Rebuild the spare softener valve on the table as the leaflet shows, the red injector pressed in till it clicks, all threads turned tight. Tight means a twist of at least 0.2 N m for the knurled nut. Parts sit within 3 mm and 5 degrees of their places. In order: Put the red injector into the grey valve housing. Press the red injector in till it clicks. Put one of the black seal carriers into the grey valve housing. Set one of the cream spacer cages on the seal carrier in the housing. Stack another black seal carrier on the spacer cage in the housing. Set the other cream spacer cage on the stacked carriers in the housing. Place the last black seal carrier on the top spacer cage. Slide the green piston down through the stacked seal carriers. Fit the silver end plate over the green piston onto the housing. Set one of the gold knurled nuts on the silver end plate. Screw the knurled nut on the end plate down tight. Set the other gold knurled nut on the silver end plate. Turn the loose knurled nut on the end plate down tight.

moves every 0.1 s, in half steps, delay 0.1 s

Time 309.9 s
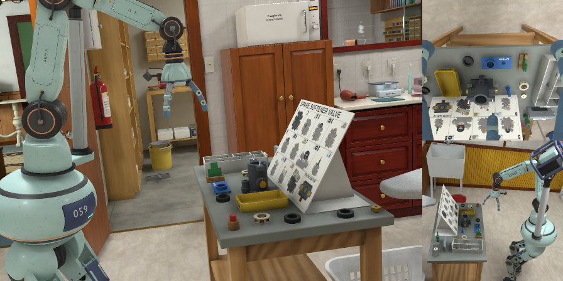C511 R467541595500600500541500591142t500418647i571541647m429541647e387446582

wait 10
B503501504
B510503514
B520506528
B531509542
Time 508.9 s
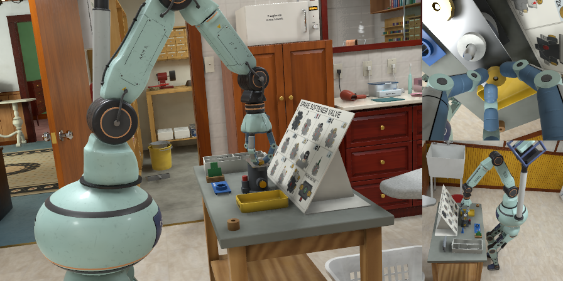C511 R526583578500600500552500415017t500486645i521506646m488504645e473457552

hold
Ri462490475m528484477
R506498501
hold
hold
Rt501524485i461491475m528484477
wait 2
R506490498t500513493i478492489m516491490
R506484498500494500500t500499500i500499500m501500500
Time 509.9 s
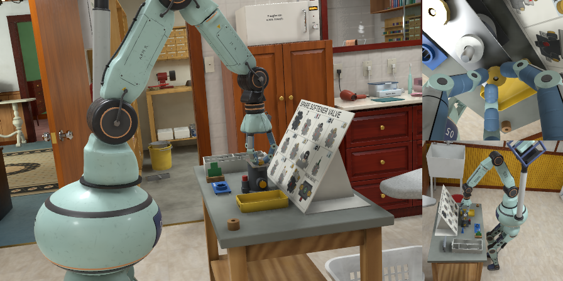C511 R526583578500600500548500412017t500486645i521507646m489505645e473457552

R506484498500460500500t500498500i501501500m498501500
R506488498500422500500t500497500i503502500m497502500
R502498499500404500500t500493500i504504500m492505500
R500502500500410500500t500493500i500503500m492506501
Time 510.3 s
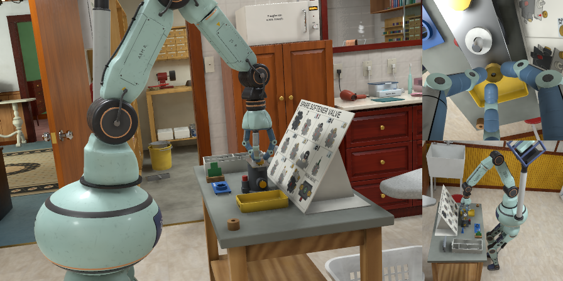C511 R527581577500600500579500438021t500483646i523508646m486506645e472456551

R500508500500444500500t500495501i498503500m494505501
R499514498500480500500t500497501m497504501
R499510498
R500504500i499501500
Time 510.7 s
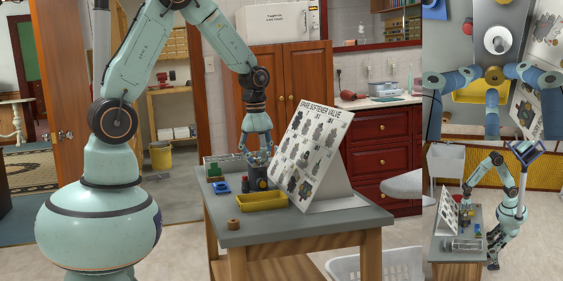C511 R526583577500600500595500469032t500476646i522511646m480511646e473457552

hold
hold
R501498502t500505500i496498500m503498500
R500498503
Rt500505500
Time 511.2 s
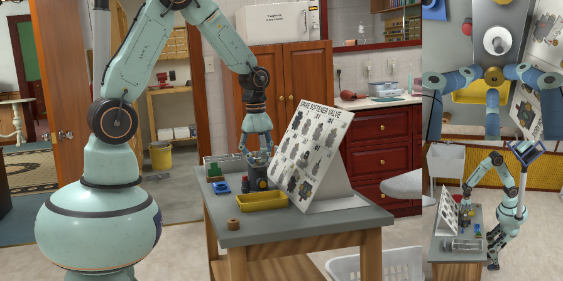C511 R527583578500600500595500468029t500478647i520511646m481511646e473457552

Rt500505500i500501500m503498500
Rt500505500i501500500m503498501
R500500500500502500500t500500499m503498501
R500500500500512500500t500499500m504498500
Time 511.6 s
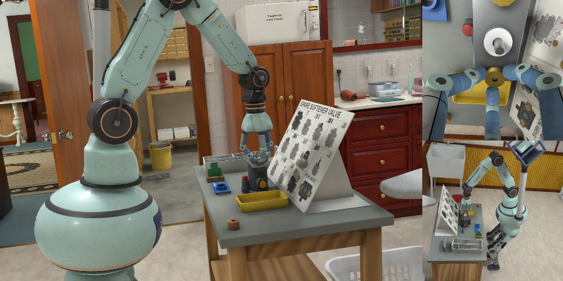C511 R526583578500600500595500468023t500483647i520512647m484509647e473457552

R500500500500524500500m503499500
R500500500500528500500t500510496i489494495m511494494
R501500502500528500500t500516493i482490491m517490489
R501500502500528500500t500516492i481490490m518489488
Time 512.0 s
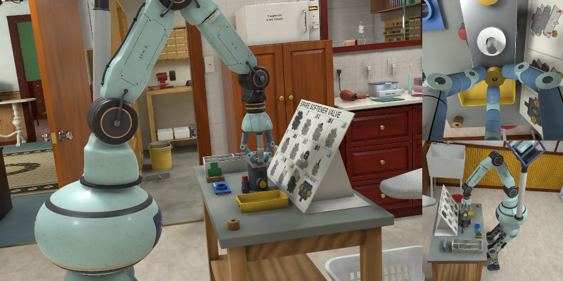C511 R526583578500600500588500452021t500483646i519510646m487509647e473457552

R501500502500528500500t500518491i478490488m520486486
R501500502500528500500t500520489i474490485m523484483
R501498502500528500500t500522487i471489482m525481480
R501498502500528500500t500524486i467489480m527478477
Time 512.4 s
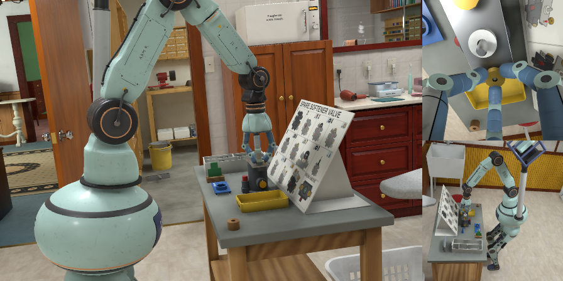C511 R526583578500600500576500435019t500485646i520506646m488511646e473457552

R501498502499528498500t500526484i464489476m529475473
R501498502499528498500
R501498502502530499500i463492477m528473473
R503498500502530499500i462494477m526471473
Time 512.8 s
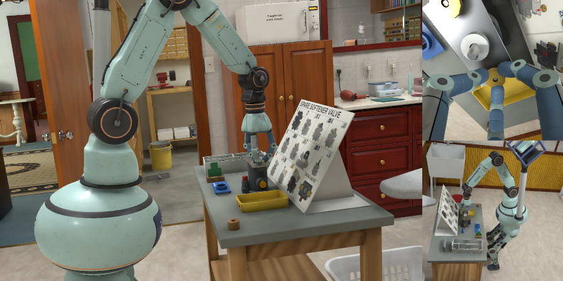C511 R526583578500600499561500421018t500486645i520504645m490514646e473457552

R503498500500528500500
R503498500500518500500i461497477m525468473
Rm523468474
Rt501525484i461498476m523467473
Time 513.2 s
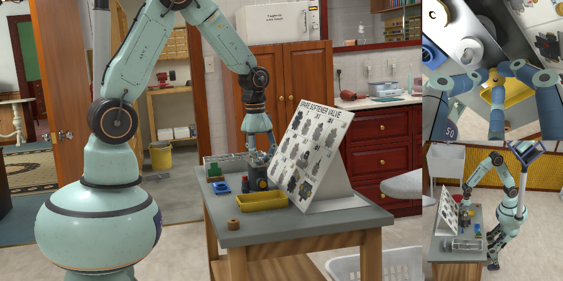C511 R526583578500600500548500412018t500486645i520503645m491514646e473457552

Rt501525484i460499476
hold
Rt501525484i460499477m523466473
hold
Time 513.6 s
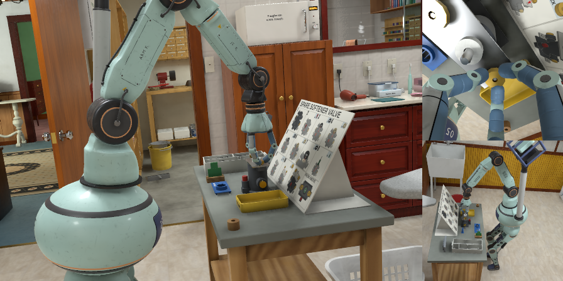C511 R526583578500600500548500412018t500485646i516511645m490513646e473457552

Rt501526483i468487478m524467472
Rt501527483i483482486
Rt500525485i500484498m526497484
Rm526498484
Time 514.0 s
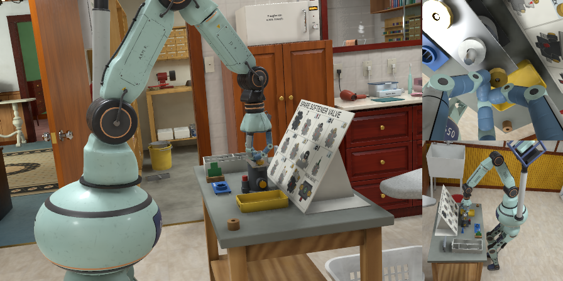C511 R526583579500600500547500412009t500488644i489508632m492492639e473457552

Rt500494503i520499514m498514508
Rt500489503i523506512m489516507
R507494492t500487501i525509509m485518506
R504490492500492500500i526511508m485519505
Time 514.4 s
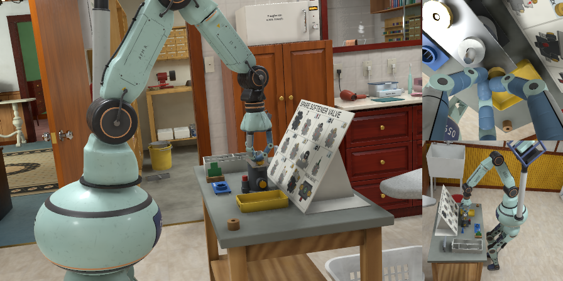C511 R526582579500600500547500412008t500482647i502505641m488496644e473457552

R502494496500458500500i524509505m489514502
R500500497500420500500i519507503m497506500
R500500500500404500500i503501500m501502500
R500500500500408500500i495498500m502499500
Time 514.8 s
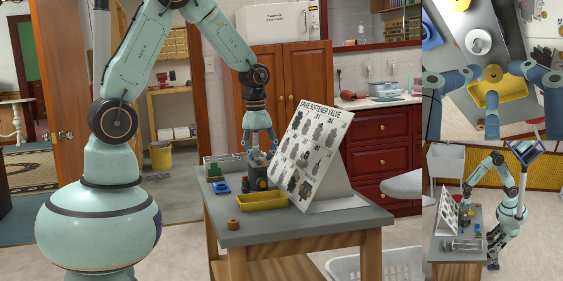C511 R527581578500600500578500438040t500476646i529515647m477513647e472456551

R500508500500442500500i493497499m502499500
R500514500m501499500
R500510500
R499504498500500500500i499500500
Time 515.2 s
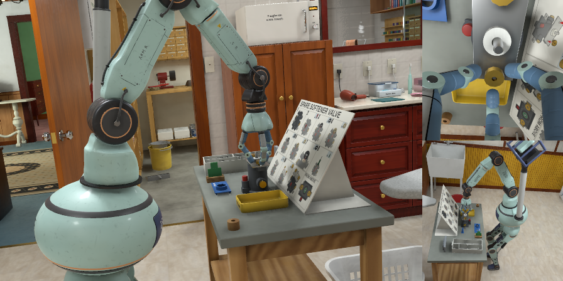C511 R527582578500600500595500468034t500476646i522512647m479512647e473457552

Ri499500500
hold
Rt500504500i496498500m505497500
R501498502
Rt500504500i496498500
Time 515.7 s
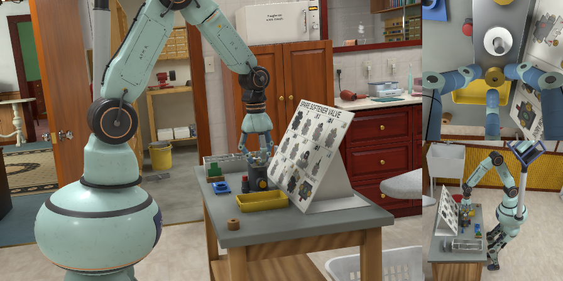C511 R526583578500600500595500468032t500476646i521512646m479512647e473457552

R500500500497500500500t500504500i496498500m505497500
Rt500504500i499500500m505497500
R498500501500500500500t500504500m505497500
R500500500500502500500t500501500i498499499m502499499
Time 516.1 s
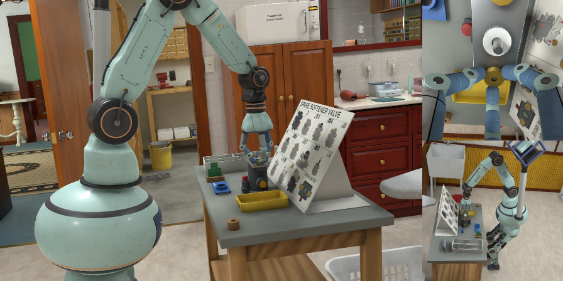C511 R527583578500600499595499468022t500482646i518511647m485509647e473457552

R500500500500512500500t500509495i485491492m515492491
R498502501500522500500t500518490i474485484m524486483
R498500501500528500500t500519489i473485483m526485481
R501500502500528500500m524485483
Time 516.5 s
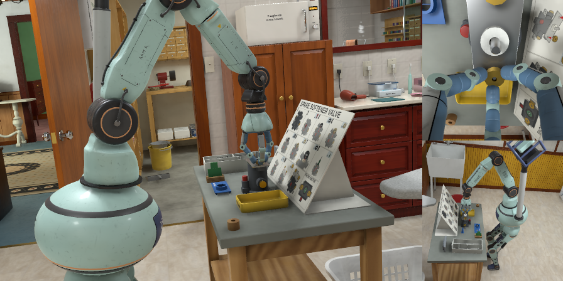C511 R527583578500600499592499460019t500484646i518509646m487508646e473457552

R501500502500528500500t500520489i469485480m526483480
R500498503500528500500t500522487i466485477m528481477
R501498504500530500500t500525485i463485474m529479475
R502498503502530499500t500524485i461486473
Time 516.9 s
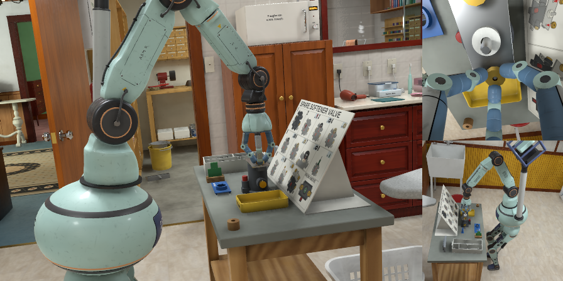C511 R526583578500600499581500442018t500485645i520507646m489510646e473457552

R502498503502530499500i461487474m527477475
R502498503500530500500i461489474m526476475
R502498503499528498500i460490474m526474475
R501500502499528498500i461491474m527472473
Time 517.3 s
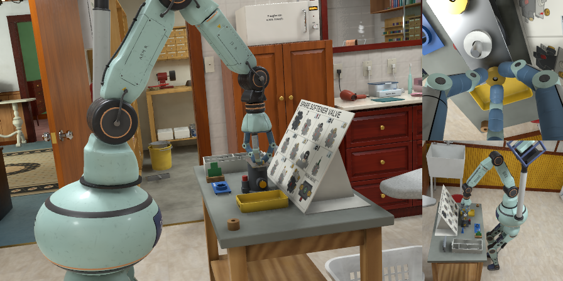C511 R526583578500600500567500425018t500485645i519504646m490512646e473457552

R500500500500530500500
R500502500500528500500t501521488i462494475m527470472
R498504501500518500500t500519488i466489476m528476474
hold
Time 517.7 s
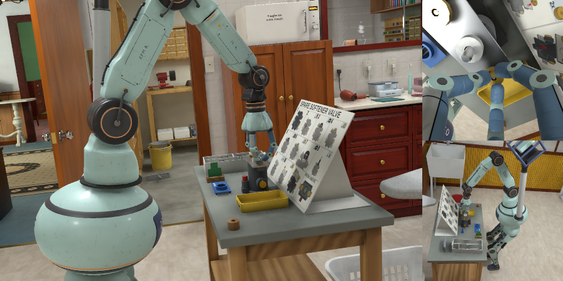C511 R527582578500600500550499413013t500489643i518501645m491513645e473457552

R500506500
hold
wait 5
R500498500t500517490i470488479m526480478
R500490497500494500500t500505497i483495490m513488490
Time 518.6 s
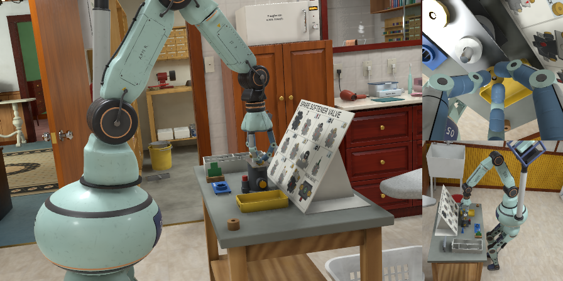C511 R526582578500600500548500412014t500489643i518500645m492513645e473457552

R500490497500458500500t500492502i499504499m495499499
R499490498500422500500t500487503i506510502m488503502
R497492500500406500500t500486504i508511503m486503502
R500500500500406500500t500492502i504512503m488501502
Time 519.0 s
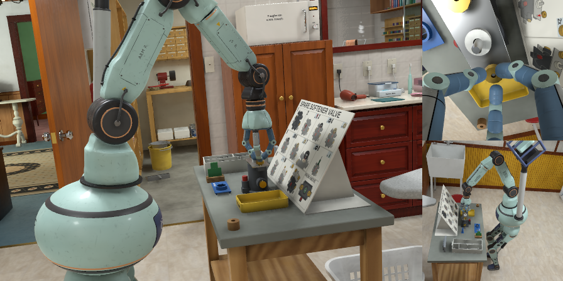C511 R527580578500600499578499437023t500480646i519504645m486513645e472456552

R500510500500442500500t500498500i500507501m494499501
R500516500i498503500m499499500
hold
R500504500500500500500
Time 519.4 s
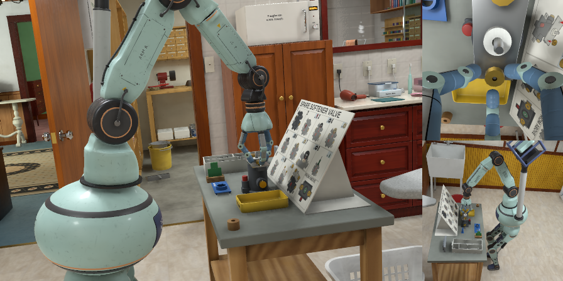C511 R526582578501600499595499468034t500475646i521513647m478513647e473457552

hold
hold
R502500499501500502500t500504500i496497500m504497500
hold
Rt500504500i496497500m504497500
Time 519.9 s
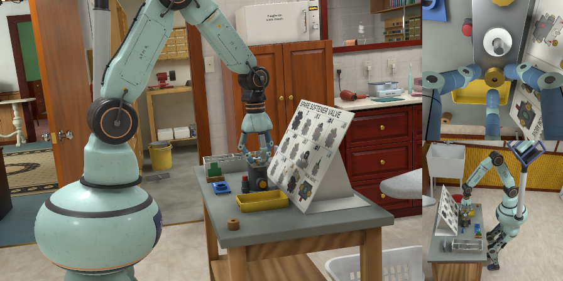C511 R527583578500600500595500468032t500476646i521512647m479512647e473457552

Rt500504500i498499500m504497500
Rt500504500i500500499m504498500
Rt500504500m504498500
R499500498500512500500t500499500m502499500
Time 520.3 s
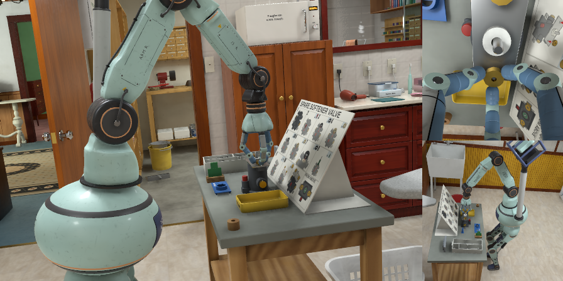C511 R527583578500600500595500468023t500481646i518511647m484509647e473457552

R500500500500524500500t500509496i485492493m513493493
R500500500500526500500t500519489i472484483m524486483
R498500501498528501500t500527483i465481474m532481473
R498500501500528500500t500523486i468483478m528483478
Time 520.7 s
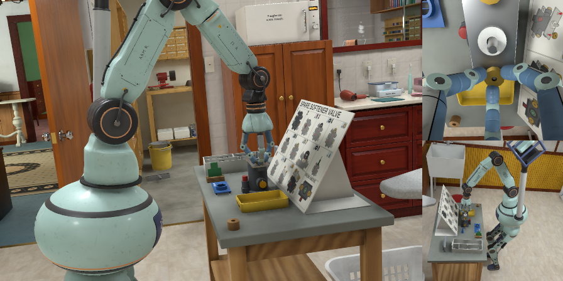C511 R527583578500600500590500456019t500483646i518509646m487508646e473457552

R501498502500528500500t500524485i465483475m529482476
R501498502500528500500i464484475m528481476
R502498503500528500500i463486474
R502498503500530500500i462487475m526479477
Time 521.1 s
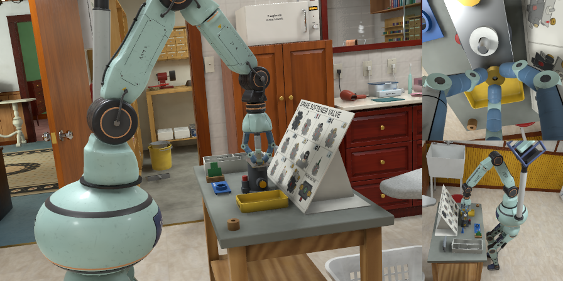C511 R526583577499600500578500438018t500484645i520506646m490509645e473457552

R504498505500530500500
R502498503499530498500i460489474m524476476
R502500503499530498500
R500500500500530500500t500521488i464494479m523475478
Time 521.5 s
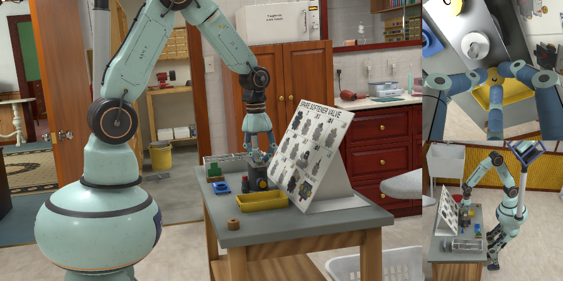C511 R526583578500600500563500422018t500485645i519504645m490512646e473457552

R500500500500526500500t500523486i462494475m525472474
R500500500500516500500i461495475m525470473
Ri461496475m524469473
Rt501523487i460497475m523468474
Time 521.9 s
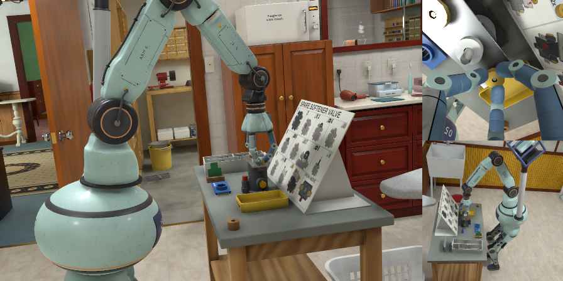C511 R526583578500600500549500413018t500485644i519502645m490514646e474457552

hold
Rt501523486i460499475m522467473
hold
Rt501523487i459500475m522465473
Rt501522487i459501475
Rt501522486m521464472
Rt501522487i459502475m521463472
Rt501522487i459503475
